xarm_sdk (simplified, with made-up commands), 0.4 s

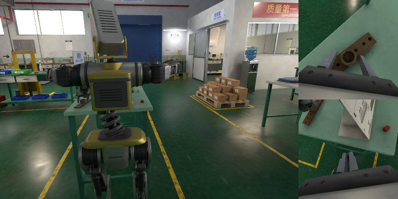R 397 -43 153, 47 24 -85, 45 -89 0, 8. L 651 316 33, 48 29 -83, 52 -86 0, 68. Base. Camera -839 -70 424, 96 -12 -26, -13 -99 -2
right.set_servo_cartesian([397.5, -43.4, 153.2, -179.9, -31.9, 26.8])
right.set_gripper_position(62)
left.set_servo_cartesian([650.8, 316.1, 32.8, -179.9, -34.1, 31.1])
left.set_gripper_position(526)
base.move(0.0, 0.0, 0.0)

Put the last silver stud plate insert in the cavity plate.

right.set_servo_cartesian([397.4, -43.3, 153.3, -179.9, -31.9, 26.8])
right.set_gripper_position(0)
left.set_servo_cartesian([650.7, 316.4, 34.6, -179.9, -34.1, 31.1])
left.set_gripper_position(263)
